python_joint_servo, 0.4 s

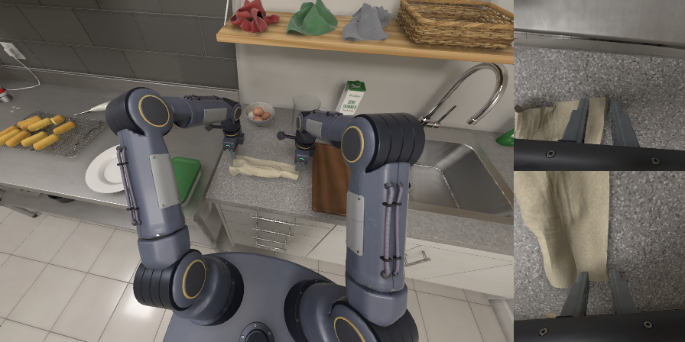R joints -31 54 -22 76 -2 58 108, 548 -58 25, -1 -1 -100, 100 0 -1, 24. L joints 5 45 9 79 -31 61 -71, 559 217 24, 0 0 -100, 100 1 0, 24. Torso joints 542. Base. Head 11 54. Camera 46 15 637, 58 12 -81, 20 -98 0
right.servo_j([-0.536, 0.946, -0.379, 1.330, -0.042, 1.010, 1.882])
right.gripper.move(0.024)
left.servo_j([0.081, 0.786, 0.160, 1.382, -0.542, 1.061, -1.242])
left.gripper.move(0.024)
torso.move(0.542)
base.move(0.000, 0.000, 0.000)
head.move(0.199, 0.937)

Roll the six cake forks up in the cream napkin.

right.servo_j([-0.524, 0.959, -0.373, 1.347, -0.036, 0.968, 1.876])
right.gripper.move(0.020)
left.servo_j([0.087, 0.806, 0.155, 1.387, -0.548, 1.035, -1.240])
left.gripper.move(0.020)
